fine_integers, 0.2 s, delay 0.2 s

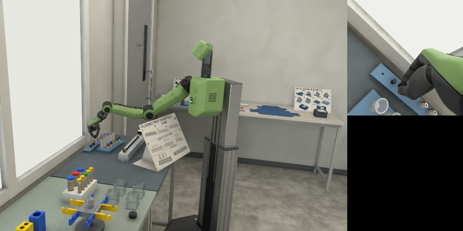R 673 -368 105, -12 -3 -99, 89 -45 -9, 2, tips 15 34 124, 16 58 126, 7 45 63, -10 42 56. Base. Camera 1048 1674 803, -41 -87 -25, -91 41 6
67320,-36798,10486,-26380,-16264,1799,218,1535,3408,12418,1626,5761,12554,656,4489,6294,-1011,4226,5630,0,0,0

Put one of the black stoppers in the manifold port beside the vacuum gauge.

60620,-40888,16898,-27450,-13346,2971,7,1621,4664,12015,1810,4462,12072,654,4492,6283,-1009,4231,5628,-2,0,0
